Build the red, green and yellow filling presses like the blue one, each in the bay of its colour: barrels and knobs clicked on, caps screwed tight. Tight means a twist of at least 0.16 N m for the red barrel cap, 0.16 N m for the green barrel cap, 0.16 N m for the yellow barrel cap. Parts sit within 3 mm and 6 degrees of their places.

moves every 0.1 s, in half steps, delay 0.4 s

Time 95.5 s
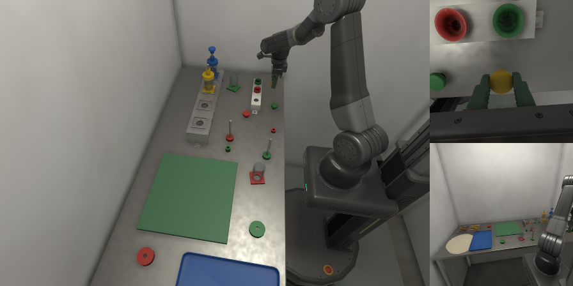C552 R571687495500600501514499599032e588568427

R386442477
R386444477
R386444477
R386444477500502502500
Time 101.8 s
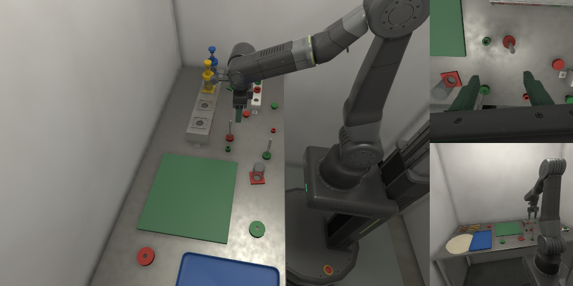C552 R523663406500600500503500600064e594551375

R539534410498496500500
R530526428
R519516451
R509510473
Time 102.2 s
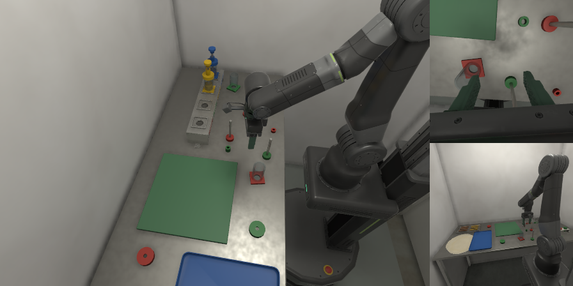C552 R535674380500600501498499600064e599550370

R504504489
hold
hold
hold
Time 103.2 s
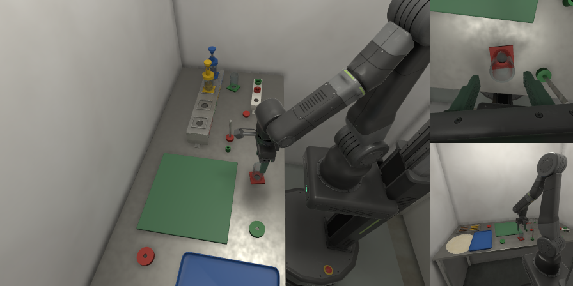C552 R539678368500600500497500600064e600550367

R502516500
R502532500
R500544500
R500548500
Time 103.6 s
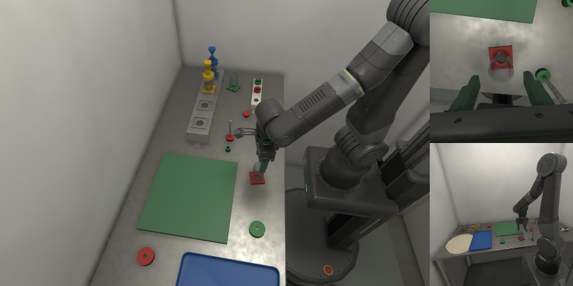C552 R539678369500600500497500600064e600550367

R500544500
R500534500
R502518500
hold
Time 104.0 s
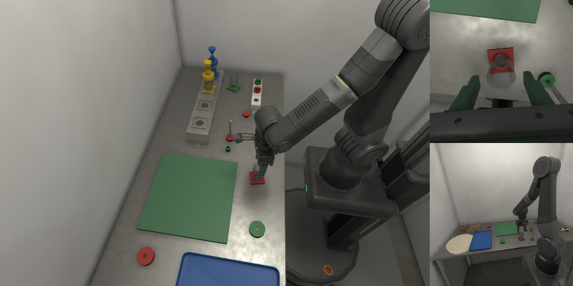C552 R539687369500600500497500600064e591552365

hold
R500498500500500500460
R500500500500500500460
R502500500500500500460
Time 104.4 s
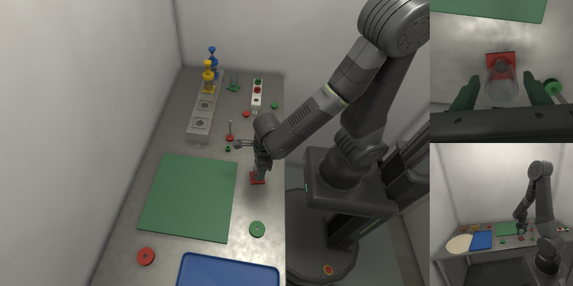C552 R539691369500600500497500600064e586553364

R502500502500500500460
R502498502500500500460
R500498500500500500490
R500498500500500500490
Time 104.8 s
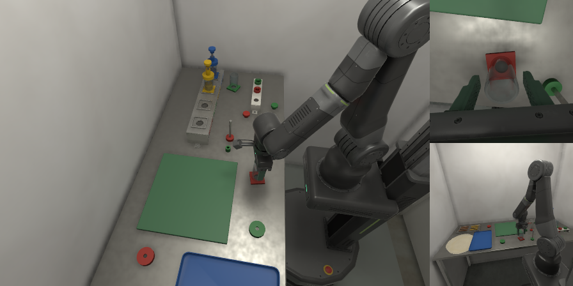C552 R539692369500600500497500600043e586553364

R500500500500500500490
R502500500
hold
hold
hold
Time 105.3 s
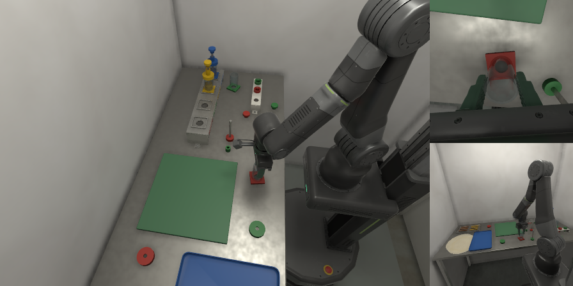C552 R539692369500600500497500600043e586553364

hold
R500484500
R500466502
R490452512
R474444528
R452446550500502500500
R434452569500506500500
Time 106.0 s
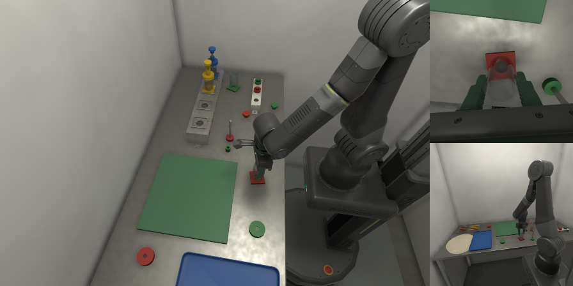C552 R539689369501600500497500600043e590552364

R422460579502508500500
R420462583502510500500
R419464585502510500500
R419466587500510502500
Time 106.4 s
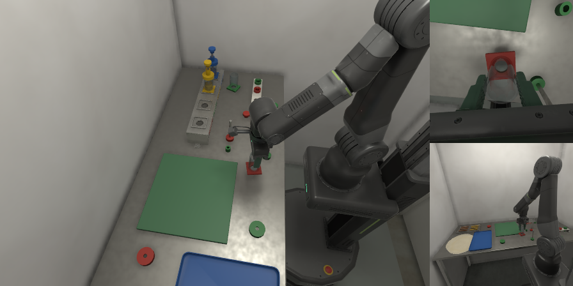C552 R532678377500600500498500600043e592551369

R417470586500510502500
R417476586502510500500
R417486586502510500500
R417494584502510500500
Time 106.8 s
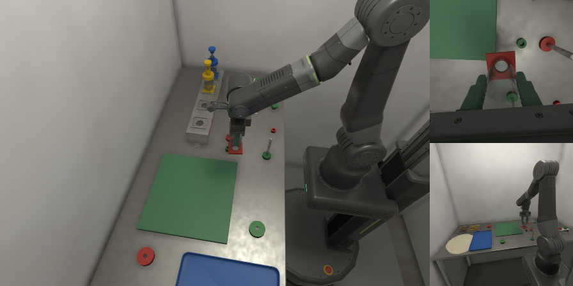C552 R514670395501600500506500600043e582554375

R427502576502508502500
R439508564500506502500
R459512545
R475514526
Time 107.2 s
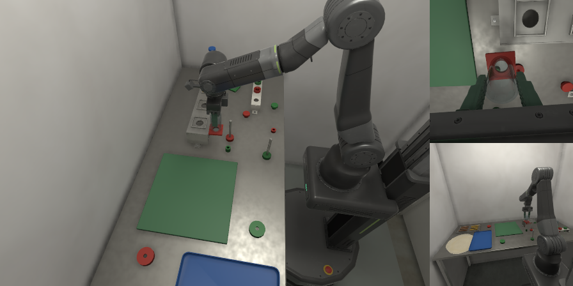C552 R496666414501600500513500599043e567562383

R490508510
R500502502502500500500
R502498498
hold
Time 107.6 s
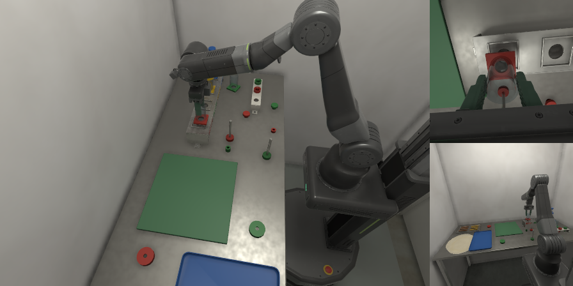C552 R483668426500600499517501599043e557569389

hold
hold
R502498498
R503498496
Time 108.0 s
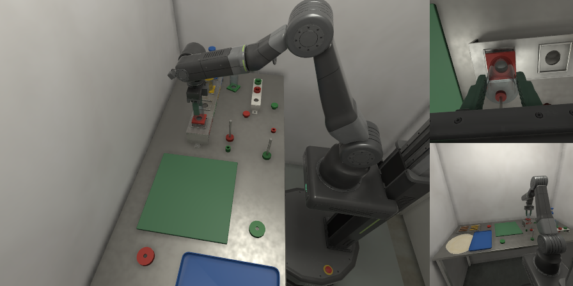C552 R483669427500600500517500599043e557569389

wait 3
R502504500
R504510499
R504514499
R502514498
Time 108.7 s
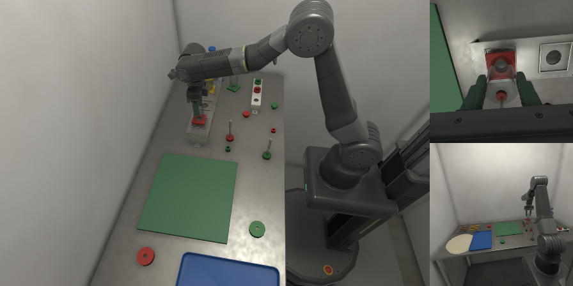C552 R483669427500600500517500599043e557569389

R500514500
R500514500
R502518498
R502526498
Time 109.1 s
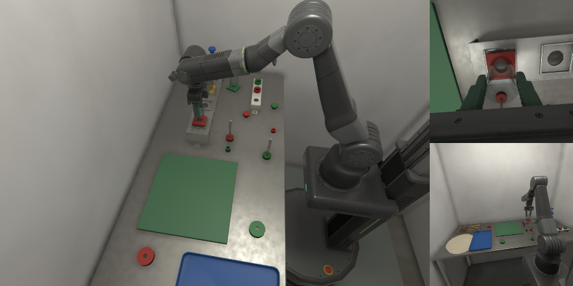C552 R483672427500600500517500599043e556569389

R502532500
R502534500
hold
hold
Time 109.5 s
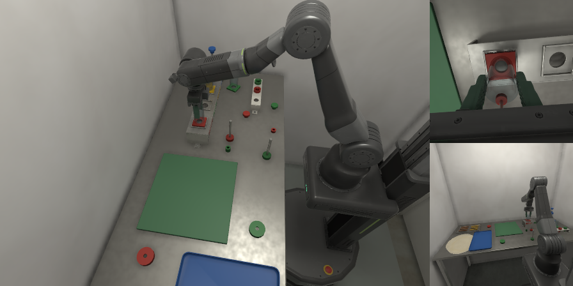C552 R483674427499600500517500599043e555570389

R504524499
R504514499
R504504499
R504494499
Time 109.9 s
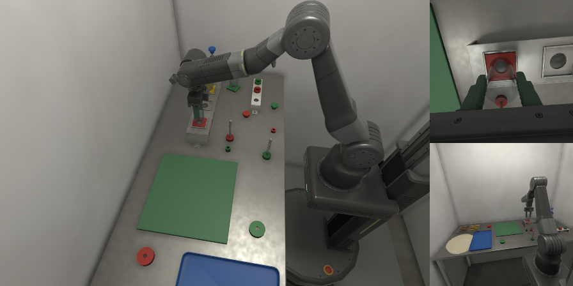C552 R483674427499600500517500599043e554570389

hold
R504492499
hold
hold
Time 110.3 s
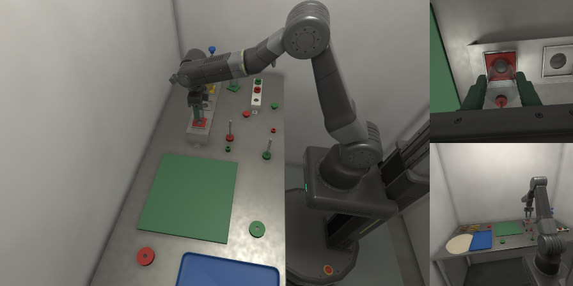C552 R483674427499600500517500599043e555570389

R502498498500500500500
hold
hold
hold
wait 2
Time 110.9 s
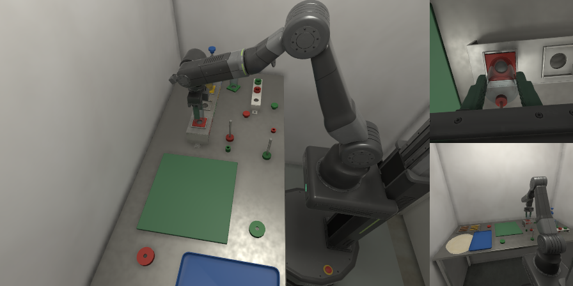C552 R483674427499600500517500599043e555570389

hold
hold
R502498498500500500517
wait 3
R502496500
R502480500
R504462501500500498500
R507446503
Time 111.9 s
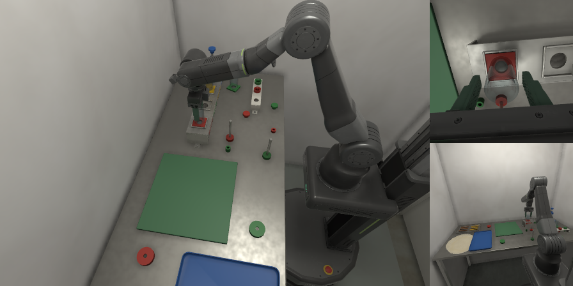C552 R483674427499600500517500599060e555570389

R514444511500500500495
R532456524500504500500
R546470537500508500500
R551486542500512500500
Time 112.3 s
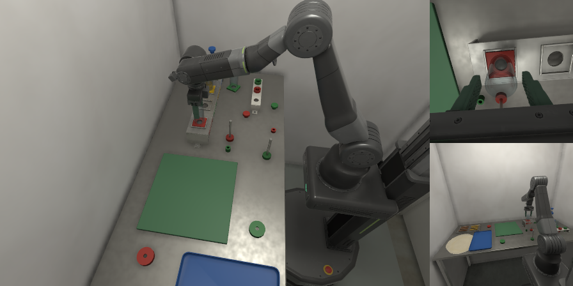C552 R483667427500600500517500599060e558568388

R556496547500516500500
R567508555500524500500
R577518565500530500500
R584528573500536500500
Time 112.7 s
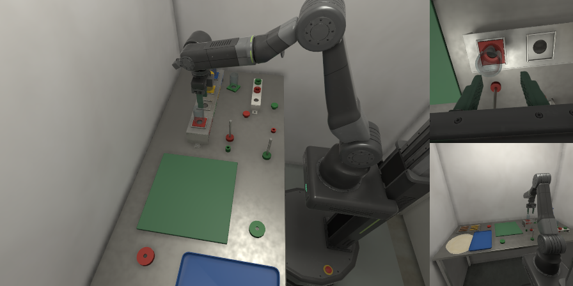C552 R490660433500600500521500598055e565564390

R588536573500538500500
R590540574500540500500
R588540573500540498500
R588540573500540498500
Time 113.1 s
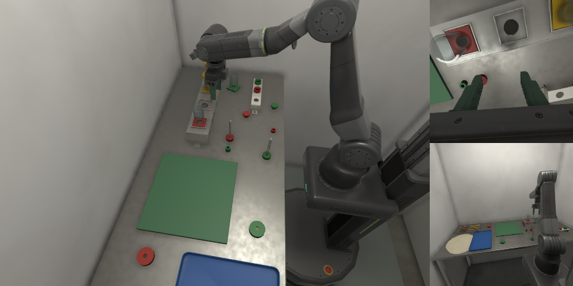C552 R505663446500600500539500592055e571562396

R586540573502538500500
R588542573502536500500
R584540571500532498500
R576534563500524498500
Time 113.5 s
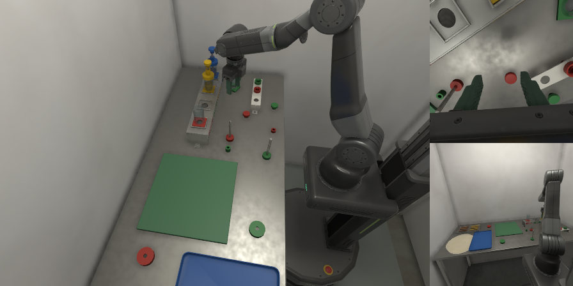C552 R524672463500600499565500576055e575563405

R563528552502516500500
R548520537502508500500
R530512522
R513504508
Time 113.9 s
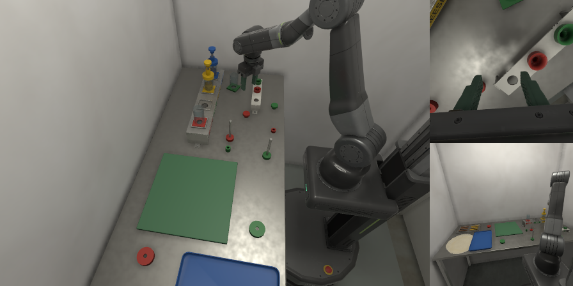C552 R542681479500600499582500557055e578566416

R504500501
hold
hold
hold
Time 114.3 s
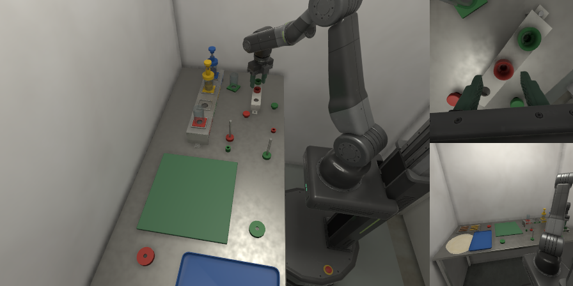C552 R551685486500600500585500553055e580568421

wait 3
R501514496
R501530496
R500536498
R500532498
R500518498
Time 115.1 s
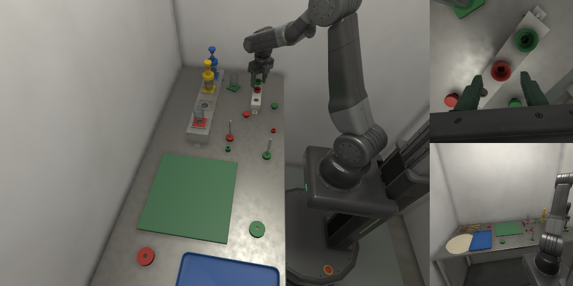C552 R551686486500600500585500553055e580568421

hold
hold
R502498498500502500460
R502498498500502500460
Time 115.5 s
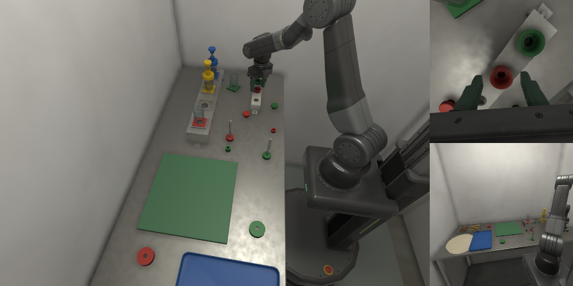C552 R551693486500600500585500553055e578571424

R500498498500500500460
hold
R500498498500500500462
hold
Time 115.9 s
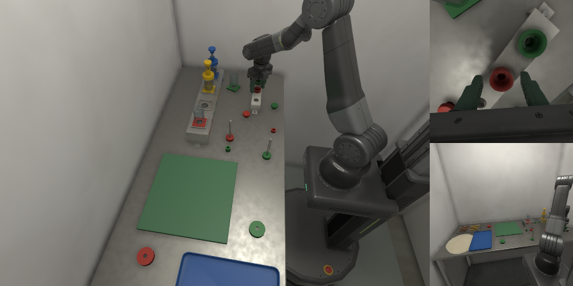C552 R551693486500600500585500552055e578571424

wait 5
R503484496
R501466496
R499446496
R494434491
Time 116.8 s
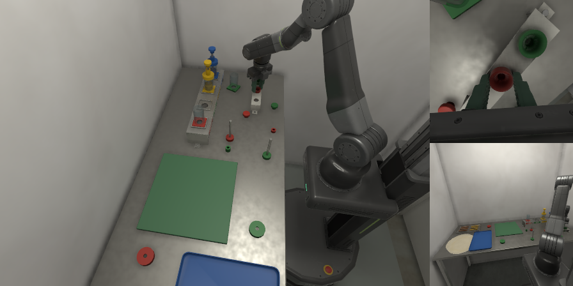C552 R551693486500600500585500552034e577571424

R474432475500496500500
R451436456500490500500
R430442438500482500500
R420448426500474500500
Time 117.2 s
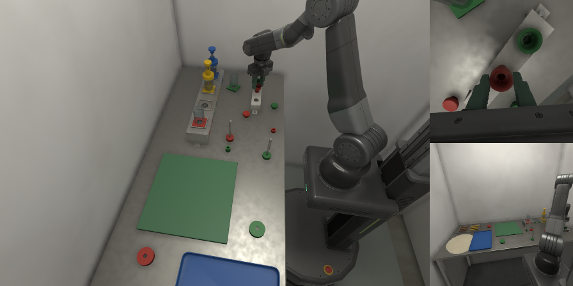C552 R551685486500600500585500552034e581567419

R415452423500468500500
R415454423500464502500
R415456423500462502500
R415454421500460500500
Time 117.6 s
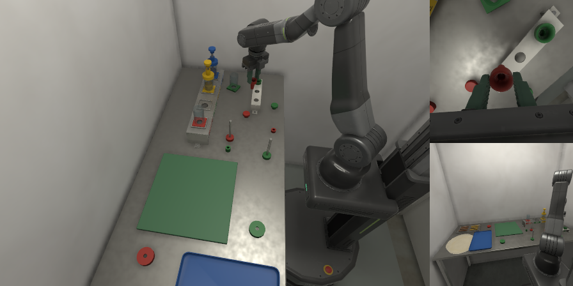C552 R539672475500600500580500561034e580562408

R415454421498458500500
R415454423498458502500
R415456423500462502500
R417458423500466500500
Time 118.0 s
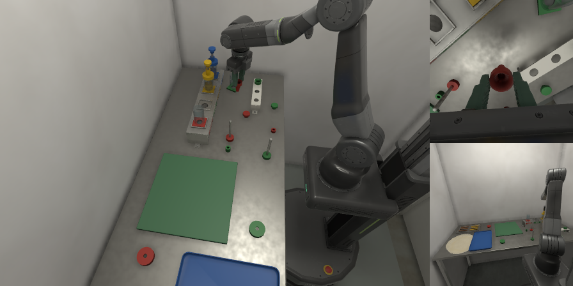C552 R520662459500600501560499580034e576560398

R425470431500470500500
R434484441500476502500
R444498449500484502500
R455510457500490500500
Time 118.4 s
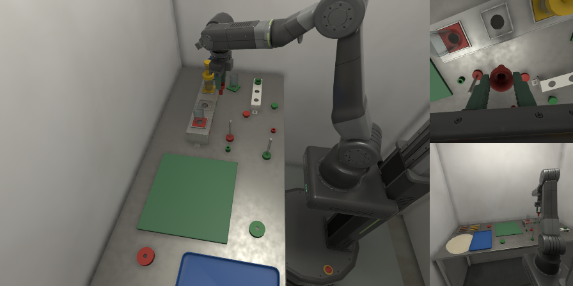C552 R501652442500600500534500594034e571561391

R469532470498494500500
R479548480
R492548490
R500536498
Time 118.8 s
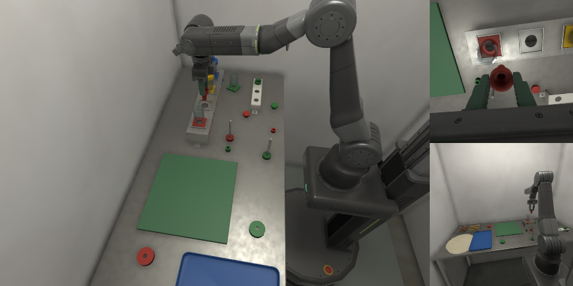C552 R487650430500600501518499598034e564564388

R504520501
hold
hold
hold
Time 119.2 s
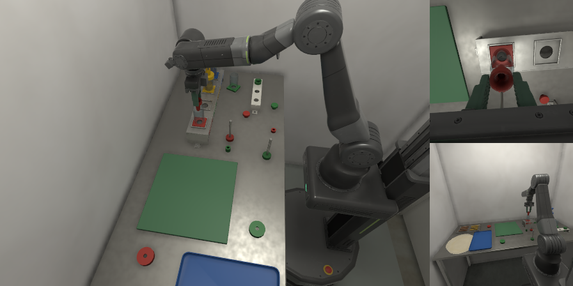C552 R482659426500600500516500599034e559567388

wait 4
R502504500
R502512500
R502516500
R502514498
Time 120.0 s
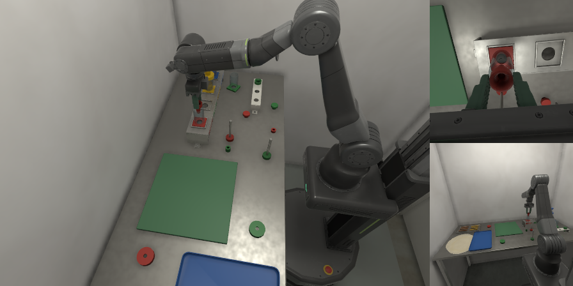C552 R483661427500600500517500599034e559567388

R502514498
R502512498
R502508500
hold
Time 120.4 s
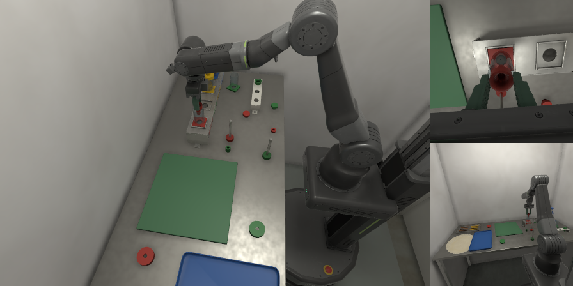C552 R483664427500600500517500599034e558568388

hold
R502498498
R502498498502500500518
hold
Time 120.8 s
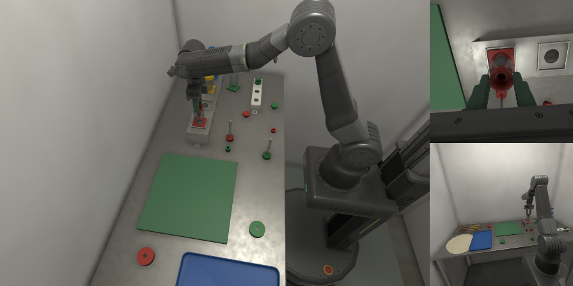C552 R483666427500600500517500599034e557568389

hold
hold
R502496498
R504486499
R511474498500500500479
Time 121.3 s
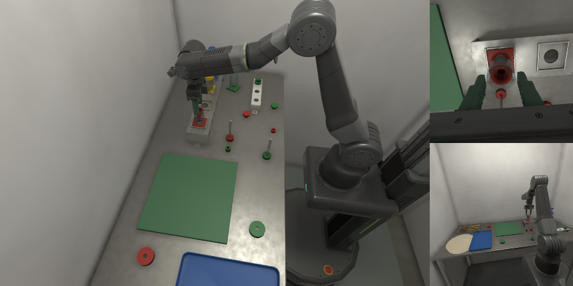C552 R483666427500600500517500599052e558568388

R526470493
R543472488
R554484486
R562498483500498500500
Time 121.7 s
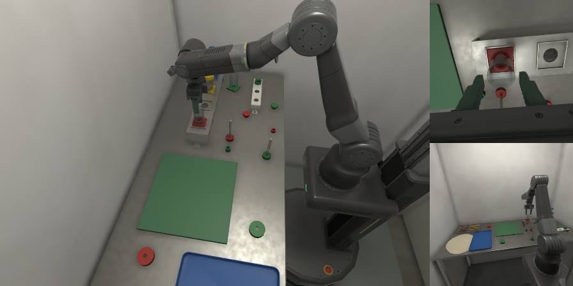C552 R483664427500600500517500599052e559567388

R575516479
R586526477500498500500
R581532479
R568532482
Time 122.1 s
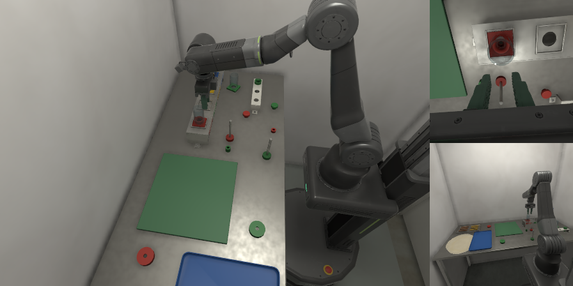C552 R494661424500600500516500599031e568561385

R549526487
R534516490
R517508495
hold
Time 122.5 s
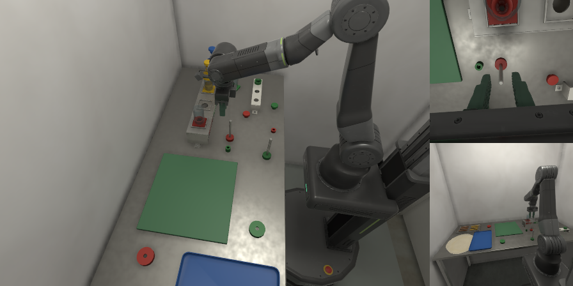C552 R511667419500600500515500599031e578556383

hold
hold
R502512498
R502530498
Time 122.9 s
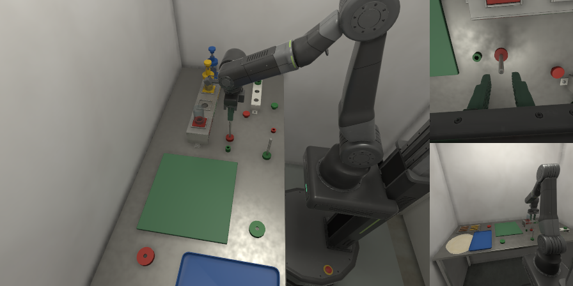C552 R515670418500600500515500599031e580556382

R502544500
R500548500
R500542500
R502532498
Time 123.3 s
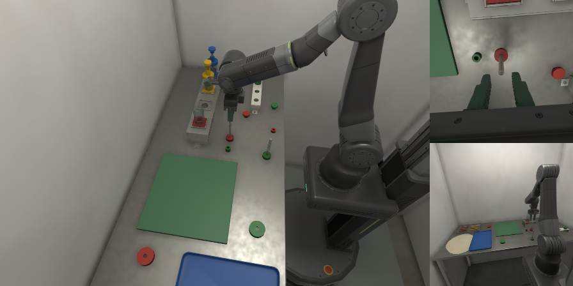C552 R515673418500600500515500599031e578556383

R502518498
hold
hold
R502498498500498500469
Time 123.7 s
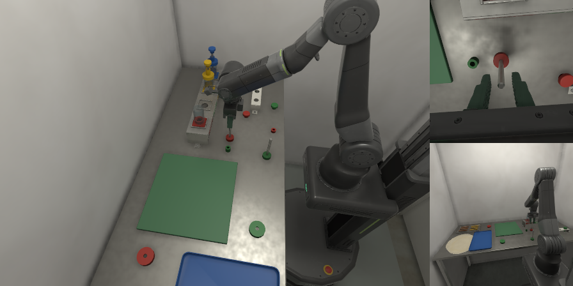C552 R515682418500600500515500599031e572559384

hold
R502498500
hold
hold
hold
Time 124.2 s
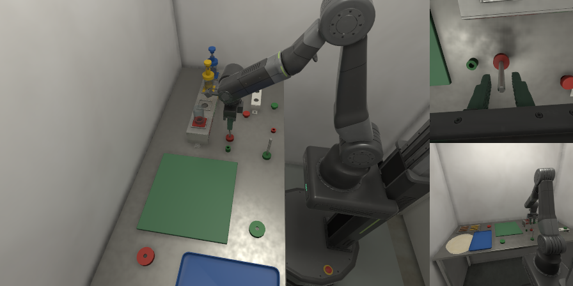C552 R515683418500600500514500599029e572559385

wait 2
R502482498
R500462498
R492434501
R483410505
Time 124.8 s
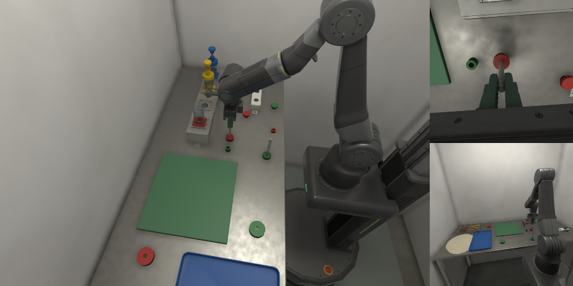C552 R515683418500600500514500599009e572559385

R470392509
R459384511500502500500
R449384513
R443390514
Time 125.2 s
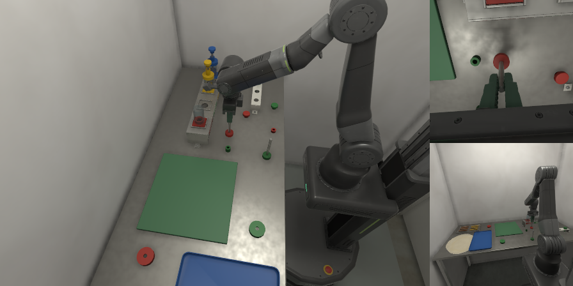C552 R513670419500600500514500599009e578556383

R436414517
R432444518500502500500
R432476518
R436498517500502502500
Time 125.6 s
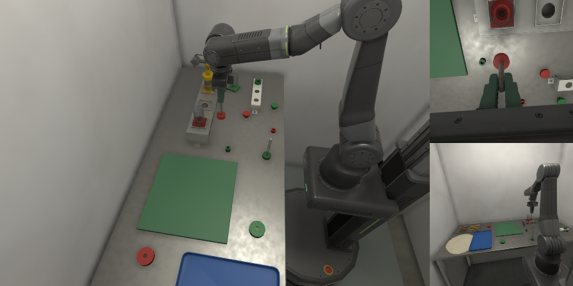C552 R502645422500600500515500599009e580556382

R451512511
R470516507
R487510504
hold
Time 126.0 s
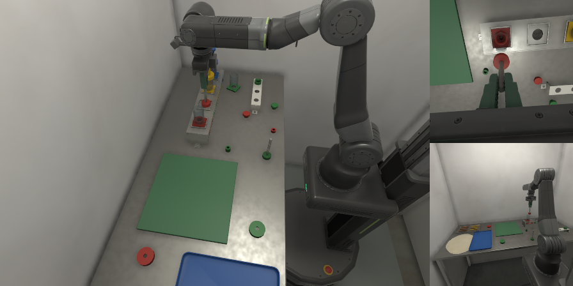C552 R487638425500600500516500599009e569561385

hold
R502498498
hold
R502504498
